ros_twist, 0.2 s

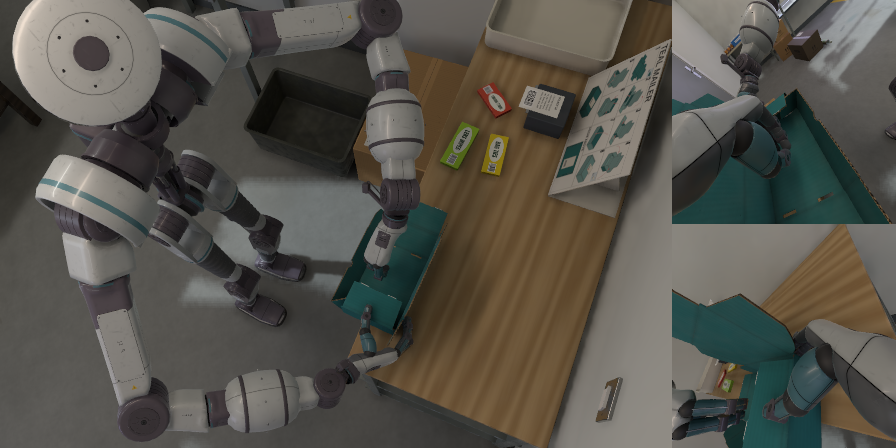R 597 -96 848, -21 96 -18, 92 14 -36, 91, tips 26 1 153, 29 113 154, 6 113 154. L 530 46 868, 8 1 -100, 5 100 1, 0, tips 23 -52 149, 30 -68 151, 6 -75 152. Base. Camera 783 -402 2535, -23 28 -93, 91 39 -11

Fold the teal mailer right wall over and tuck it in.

right_twist: {linear: {x: -0.004, y: 0.000, z: -0.016}, angular: {x: -0.01, y: -0.03, z: -0.02}}
right_gripper: {position: 0.076}
right_thumb: {thumb_x: -0.008, thumb_y: 0.003, thumb_z: -0.001}
right_index: {index_x: 0.000, index_y: 0.000, index_z: 0.000}
right_middle: {middle_x: 0.000, middle_y: 0.000, middle_z: 0.000}
left_twist: {linear: {x: -0.076, y: -0.030, z: 0.048}, angular: {x: -0.03, y: 0.04, z: 0.00}}
left_gripper: {position: 0.023}
left_thumb: {thumb_x: -0.006, thumb_y: 0.052, thumb_z: 0.014}
left_index: {index_x: 0.000, index_y: -0.039, index_z: 0.009}
left_middle: {middle_x: 0.000, middle_y: -0.015, middle_z: 0.007}
cmd_vel: {linear: {x: 0.000, y: 0.000}, angular: {z: 0.00}}
